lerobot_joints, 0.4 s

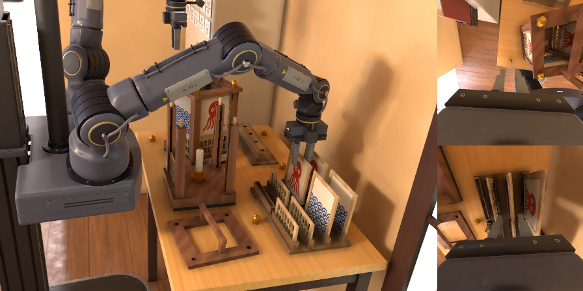R joints -5 63 2 57 -25 64 -68, 631 -142 151, 0 0 -100, 100 -7 0, 32. L joints -43 9 -66 97 -11 71 -20, 382 384 363, 1 0 -100, 0 -100 0, 20. Torso joints 549. Base. Camera -10 -1144 756, 32 84 -44, 94 -32 6
{"right_j1.pos": -5.0, "right_j2.pos": 63.4, "right_j3.pos": 2.4, "right_j4.pos": 56.8, "right_j5.pos": -24.8, "right_j6.pos": 64.1, "right_j7.pos": -68.0, "right_grip.pos": 29, "left_j1.pos": -42.8, "left_j2.pos": 9.2, "left_j3.pos": -66.4, "left_j4.pos": 97.1, "left_j5.pos": -10.5, "left_j6.pos": 71.2, "left_j7.pos": -20.0, "left_grip.pos": 19, "t1.pos": 548.8, "forward.pos": 0.0, "left.pos": 0.0, "turn_left.pos": 0.0}

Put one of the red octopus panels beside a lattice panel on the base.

{"right_j1.pos": -4.9, "right_j2.pos": 63.8, "right_j3.pos": 2.3, "right_j4.pos": 57.0, "right_j5.pos": -24.9, "right_j6.pos": 63.4, "right_j7.pos": -67.9, "right_grip.pos": 29, "left_j1.pos": -42.8, "left_j2.pos": 9.2, "left_j3.pos": -66.4, "left_j4.pos": 97.1, "left_j5.pos": -10.5, "left_j6.pos": 71.2, "left_j7.pos": -20.0, "left_grip.pos": 19, "t1.pos": 548.8, "forward.pos": 0.0, "left.pos": -0.1, "turn_left.pos": 0.0}
